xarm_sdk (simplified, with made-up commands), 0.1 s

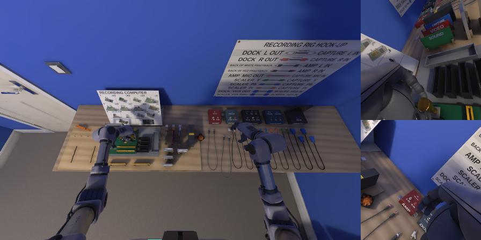R 432 -330 246, 0 0 -100, 96 26 0, 62, tips 15 8 124, 24 85 125, 5 85 125, -11 40 66, -27 38 59. L 468 348 84, 0 1 -100, -57 82 1, 8, tips 14 -30 124, 22 -63 126, 5 -43 65, -12 -41 57, -27 -39 52. Base. Head 0 66. Camera 220 0 926, 41 0 -91, 0 -100 0
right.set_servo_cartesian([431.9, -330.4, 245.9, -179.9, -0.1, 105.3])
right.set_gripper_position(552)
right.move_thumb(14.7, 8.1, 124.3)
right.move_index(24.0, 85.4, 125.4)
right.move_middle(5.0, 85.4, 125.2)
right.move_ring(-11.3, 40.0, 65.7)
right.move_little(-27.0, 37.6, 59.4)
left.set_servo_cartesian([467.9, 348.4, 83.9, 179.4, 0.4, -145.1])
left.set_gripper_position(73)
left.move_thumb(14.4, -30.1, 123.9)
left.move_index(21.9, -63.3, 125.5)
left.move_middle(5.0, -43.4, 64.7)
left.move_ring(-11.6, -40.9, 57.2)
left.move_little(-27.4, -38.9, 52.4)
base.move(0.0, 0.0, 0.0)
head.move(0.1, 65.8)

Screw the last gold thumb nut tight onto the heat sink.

right.set_servo_cartesian([432.1, -330.4, 246.1, -179.9, -0.1, 105.3])
right.set_gripper_position(548)
right.move_thumb(14.8, 8.3, 124.3)
right.move_index(24.2, 85.4, 125.4)
right.move_middle(5.0, 85.2, 125.2)
right.move_ring(-11.3, 40.0, 65.8)
right.move_little(-27.1, 37.7, 59.3)
left.set_servo_cartesian([468.9, 347.3, 83.9, 179.7, -0.2, -173.6])
left.set_gripper_position(0)
left.move_thumb(17.1, -42.9, 119.9)
left.move_index(20.9, -49.7, 120.4)
left.move_middle(5.0, -43.4, 63.5)
left.move_ring(-11.4, -40.8, 57.3)
left.move_little(-27.2, -38.9, 52.5)
base.move(0.0, 0.2, 0.0)
